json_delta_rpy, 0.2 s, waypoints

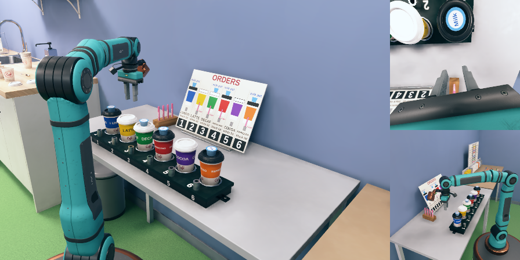R 324 478 180, -1 0 -100, -56 83 1, 35. Base. Camera 60 -871 572, 37 85 -37, 92 -39 2

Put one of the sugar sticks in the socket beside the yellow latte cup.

{"arm": {"position": {"x": 70.2, "y": 26.0, "z": -12.4}, "rotation": {"roll": -0.2, "pitch": -0.5, "yaw": -5.5}}, "base": {"forward": -0.1, "left": 0.1, "turn_left": 0.0}}
